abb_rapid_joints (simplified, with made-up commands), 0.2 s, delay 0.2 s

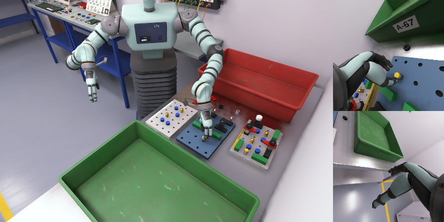R joints 37 55 -7 121 85 -117 77, 509 -292 192, 0 1 -100, 100 0 0, 81, tips 13 -10 103, 18 89 104, 3 90 105. L joints 74 36 -58 55 63 -70 71, 717 210 72, 0 0 -100, -98 -20 0, 29, tips 12 -19 104, 20 -60 105, 5 -60 105. Torso joints 202. Base. Camera 1327 1 783, -74 4 -67, 8 100 -3
T_ROB_R: MoveAbsJ [36.8,54.6,-6.7,121.1,84.8,-116.6,77.0], v10, fine, tool0;
T_ROB_R: g_MoveTo 80.6;
T_ROB_R: Set_thumb [12.7,-10.4,103.3];
T_ROB_R: Set_index [17.8,89.0,104.3];
T_ROB_R: Set_middle [3.4,89.6,105.3];
T_ROB_L: MoveAbsJ [74.4,36.2,-58.0,55.1,62.7,-69.5,70.5], v10, fine, tool0;
T_ROB_L: g_MoveTo 29.0;
T_ROB_L: Set_thumb [12.5,-18.6,104.4];
T_ROB_L: Set_index [20.3,-60.3,105.1];
T_ROB_L: Set_middle [5.4,-60.0,105.5];
Set_torso [202.1];
Set_base [0.0,0.0,0.0];

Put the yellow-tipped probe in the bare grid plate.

T_ROB_R: Set_thumb [12.6,-10.3,103.3];
T_ROB_L: MoveAbsJ [72.4,34.7,-58.7,53.0,59.5,-65.3,70.2], v100, fine, tool0;
T_ROB_L: g_MoveTo 28.7;
T_ROB_L: Set_thumb [12.6,-18.4,104.4];
Set_base [-0.1,0.1,0.0];
